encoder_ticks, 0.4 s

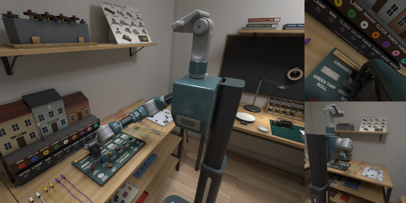R joints 55 -13 -88 67 18 -82 86, 508 250 28, 0 -1 -100, 100 -3 0, 4, tips 17 33 106, 18 59 108, 7 45 64, -10 42 57, -22 41 52. Torso joints 745. Base. Camera -118 651 680, 48 -78 -40, -85 -53 2
2677,1903,1050,2805,2249,1116,3024,4,17,33,106,18,59,108,7,45,64,-10,42,57,-22,41,52,745,0,0,2048

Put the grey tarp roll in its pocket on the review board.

2669,1896,1046,2785,2243,1130,3025,0,18,36,105,19,54,106,7,44,64,-11,42,57,-21,41,52,745,0,0,2048
